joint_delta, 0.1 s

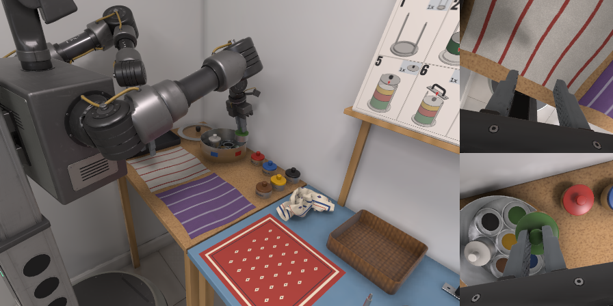R joints 109 13 -118 73 -69 10 -15, 672 -189 942, 24 -7 -97, -27 -96 1, 16. L joints 115 -8 -108 128 -62 4 44, 332 0 908, 8 0 -100, 0 -100 0, 46. Torso joints 676. Base. Camera -222 -756 1418, 71 50 -49, 59 -80 5

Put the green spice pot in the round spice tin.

R479432486385506531465484 L500499501500500500501500
